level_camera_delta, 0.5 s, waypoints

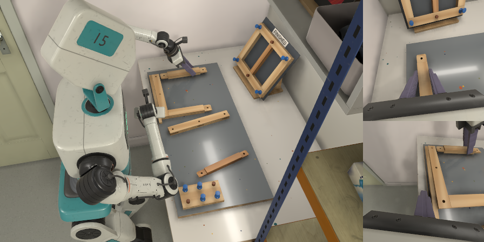R -137 1208 1059, -2 77 64, 100 0 3, 0. L 55 1187 1336, 55 83 11, 21 0 -98, 35. Base. Camera 1230, 0 77 64, 100 0 0

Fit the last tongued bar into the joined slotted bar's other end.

R509500502500500500500 L475509495500500500490 B500500500
